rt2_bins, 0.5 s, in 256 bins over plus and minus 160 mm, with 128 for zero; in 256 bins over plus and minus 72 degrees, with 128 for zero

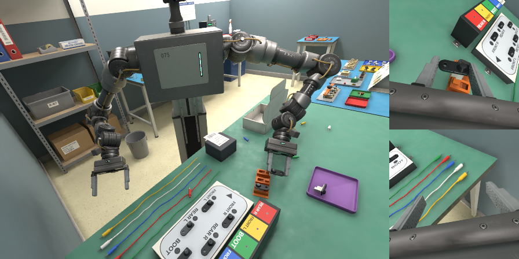R 439 -338 97, 84 7 -53, 9 -100 0, 110. L 457 306 87, 74 -40 -55, -35 -92 20, 53. Base. Camera 946 -1 645, -84 2 -54, 9 99 -11

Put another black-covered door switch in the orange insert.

0 128 128 128 128 128 128 0 112 103 112 137 107 120 150 128 128 128
